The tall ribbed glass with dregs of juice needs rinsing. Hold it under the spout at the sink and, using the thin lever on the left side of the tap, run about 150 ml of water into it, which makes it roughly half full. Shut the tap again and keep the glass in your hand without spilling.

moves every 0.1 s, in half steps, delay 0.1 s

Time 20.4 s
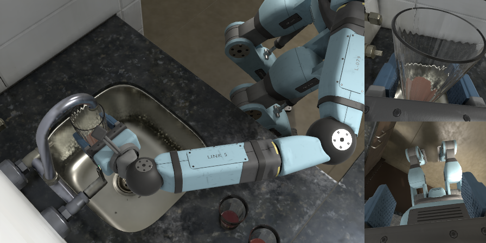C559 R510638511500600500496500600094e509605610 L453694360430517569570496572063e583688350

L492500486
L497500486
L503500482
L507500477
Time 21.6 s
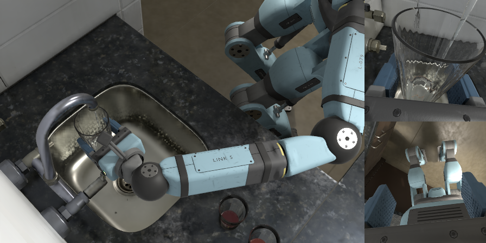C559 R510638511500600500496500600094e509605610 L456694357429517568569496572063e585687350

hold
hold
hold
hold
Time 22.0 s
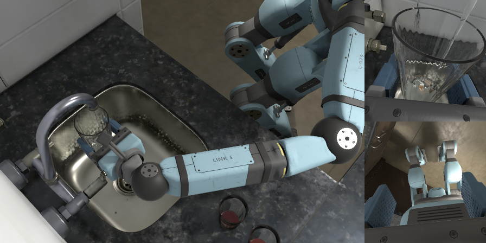C559 R510638511500600500496500600094e509605610 L456694357429517568569496572063e585687350

hold
hold
hold
hold
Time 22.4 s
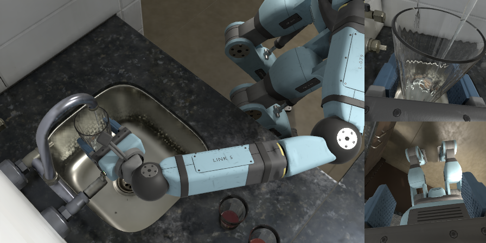C559 R510638511500600500496500600094e509605610 L456694357429517568569496572063e585687350

hold
hold
hold
hold
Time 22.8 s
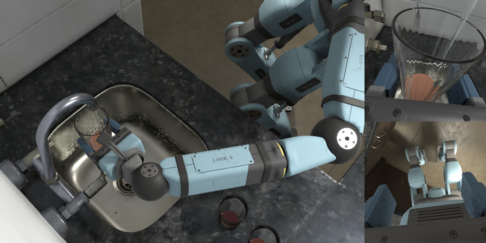C559 R510638511500600500496500600094e509605610 L456694357429517568569496572063e585687350

hold
hold
hold
hold
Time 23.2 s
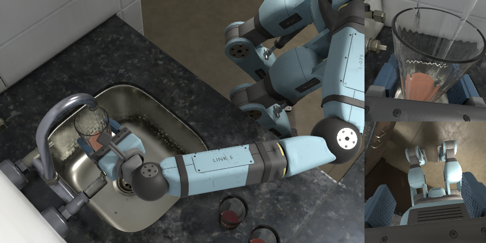C559 R510638511500600500496500600094e509605610 L456694357429517568569496572063e585687350

hold
hold
hold
hold
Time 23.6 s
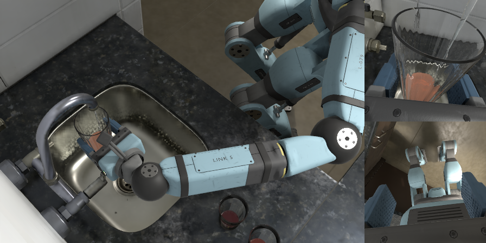C559 R510638511500600500496500600094e509605610 L456694357429517568569496572063e585687350

hold
hold
hold
hold
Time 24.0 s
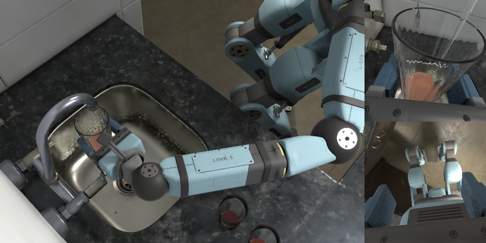C559 R510638511500600500496500600094e509605610 L456694357429517568569496572063e585687350

hold
hold
hold
hold
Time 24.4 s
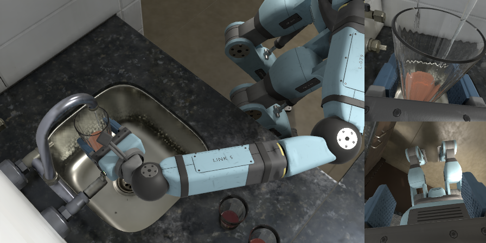C559 R510638511500600500496500600094e509605610 L456694357429517568569496572063e585687350

hold
hold
hold
hold
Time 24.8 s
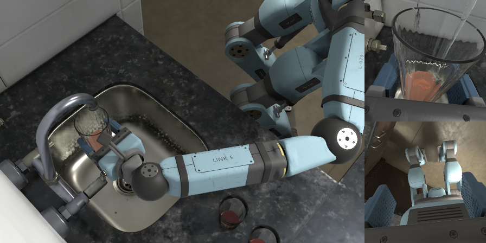C559 R510638511500600500496500600094e509605610 L456694357429517568569496572063e585687350

hold
hold
hold
hold
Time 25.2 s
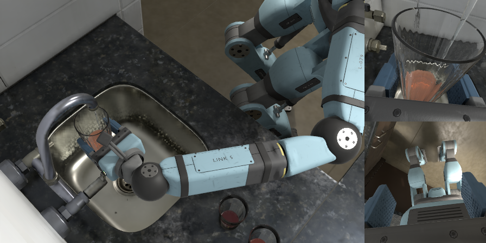C559 R510638511500600500496500600094e509605610 L456694357429517568569496572063e585687350

hold
hold
hold
hold
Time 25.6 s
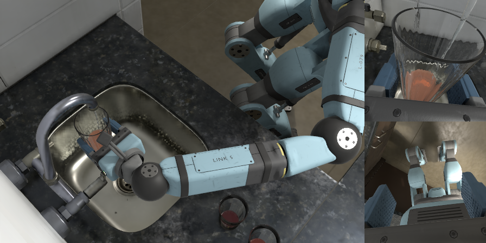C559 R510638511500600500496500600094e509605610 L456694357429517568569496572063e585687350

hold
hold
hold
hold
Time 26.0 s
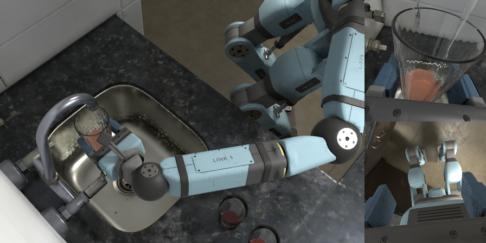C559 R510638511500600500496500600094e509605610 L456694357429517568569496572063e585687350

hold
hold
hold
hold
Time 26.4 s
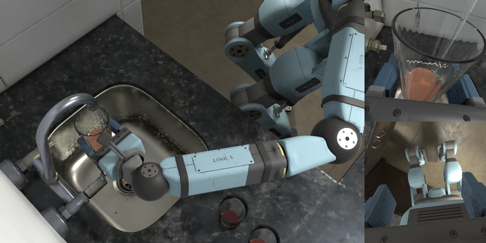C559 R510638511500600500496500600094e509605610 L456694357429517568569496572063e585687350

hold
hold
hold
hold
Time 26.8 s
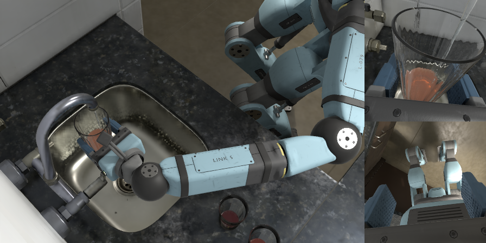C559 R510638511500600500496500600094e509605610 L456694357429517568569496572063e585687350

hold
hold
hold
hold
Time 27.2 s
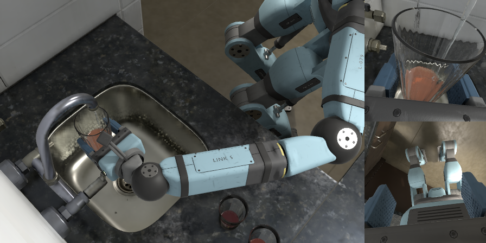C559 R510638511500600500496500600094e509605610 L456694357429517568569496572063e585687350

hold
hold
hold
hold
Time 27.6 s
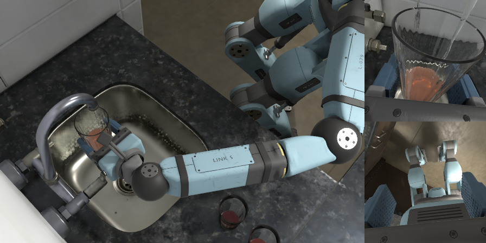C559 R510638511500600500496500600094e509605610 L456694357429517568569496572063e585687350

hold
hold
hold
hold
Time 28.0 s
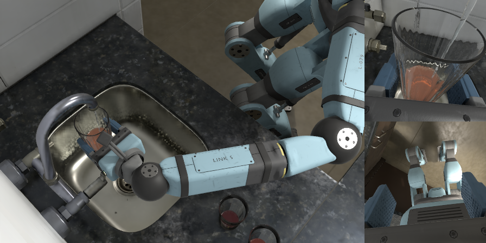C559 R510638511500600500496500600094e509605610 L456694357429517568569496572063e585687350

hold
hold
hold
hold
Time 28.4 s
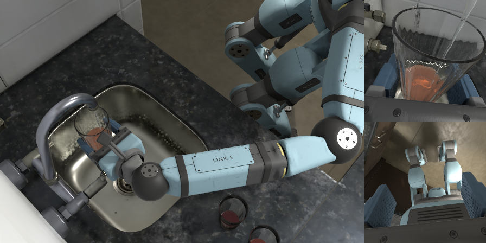C559 R510638511500600500496500600094e509605610 L456694357429517568569496572063e585687350

hold
hold
hold
hold
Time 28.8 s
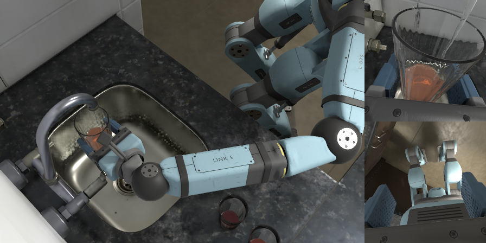C559 R510638511500600500496500600094e509605610 L456694357429517568569496572063e585687350

hold
hold
hold
hold
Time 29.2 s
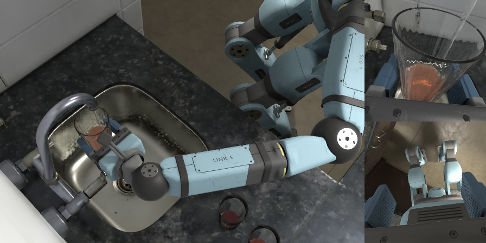C559 R510638511500600500496500600094e509605610 L456694357429517568569496572063e585687350

hold
hold
hold
hold
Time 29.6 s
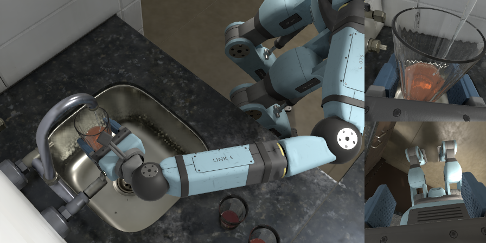C559 R510638511500600500496500600094e509605610 L456694357429517568569496572063e585687350

hold
hold
hold
hold
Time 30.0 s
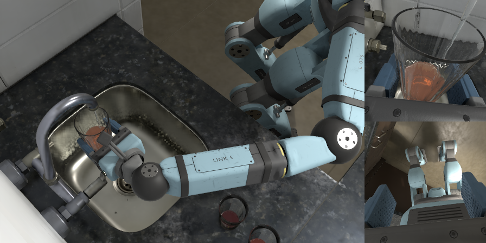C559 R510638511500600500496500600094e509605610 L456694357429517568569496572063e585687350

hold
hold
hold
hold
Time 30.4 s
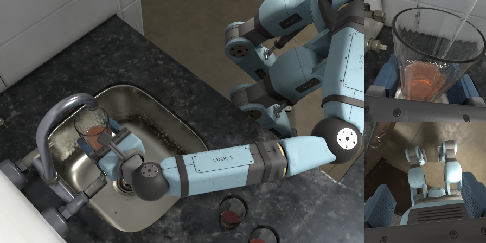C559 R510638511500600500496500600094e509605610 L456694357429517568569496572063e585687350

hold
hold
hold
hold
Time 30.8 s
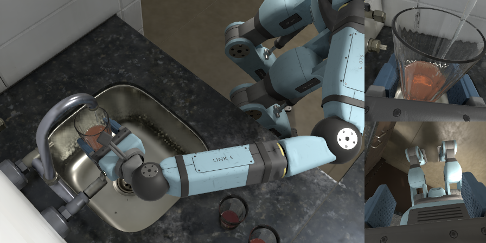C559 R510638511500600500496500600094e509605610 L456694357429517568569496572063e585687350

hold
hold
hold
hold
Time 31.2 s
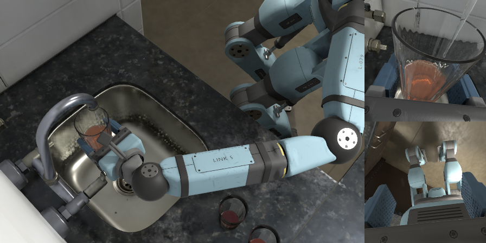C559 R510638511500600500496500600094e509605610 L456694357429517568569496572063e585687350

hold
hold
hold
hold
